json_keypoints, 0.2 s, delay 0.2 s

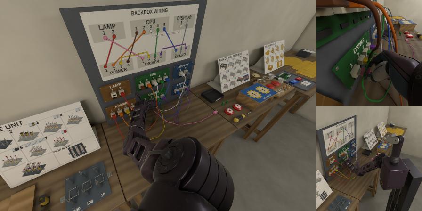R 427 -646 971, 55 -38 -74, -62 -79 -6, 5, tips 8 28 105, 17 53 107, 6 38 53, -8 36 47, -19 35 43. Base. Head -65 43. Camera 84 -78 1579, 31 -66 -68, -90 -43 0
{"arm": {"points": [360.4, -600.0, 1060.1, 434.3, -635.7, 971.6, 418.9, -655.4, 970.2], "thumb": [8.3, 27.9, 105.1], "index": [17.4, 52.9, 107.2], "middle": [5.9, 38.2, 53.2], "ring": [-8.5, 36.0, 47.2], "little": [-18.7, 35.5, 42.9]}, "base": [0.0, 0.0, 0.000], "head": [-1.131, 0.752]}

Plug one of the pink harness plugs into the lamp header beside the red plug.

{"arm": {"points": [364.5, -600.9, 1060.3, 436.8, -638.1, 971.5, 424.5, -653.9, 970.4], "thumb": [14.7, 53.4, 95.3], "index": [17.4, 25.9, 95.3], "middle": [5.9, 38.2, 52.2], "ring": [-8.5, 36.0, 47.0], "little": [-18.2, 34.7, 43.6]}, "base": [0.0, -0.1, 0.001]}
